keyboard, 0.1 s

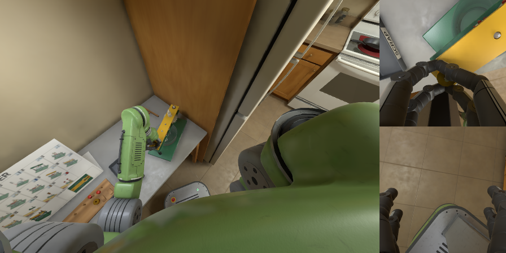R 314 1095 -167, 37 88 -29, -49 -8 -87, 126, tips 18 -74 147, 18 74 147, -18 74 147, -18 -74 147. L -193 629 252, 0 100 0, 87 0 50, 0, tips 20 -4 142, 18 -11 148, -18 -2 144, -18 7 148. Base. Head -20 60. Camera 1661, 0 87 50, 100 0 0

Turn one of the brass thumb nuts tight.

L> a1 s1 e2
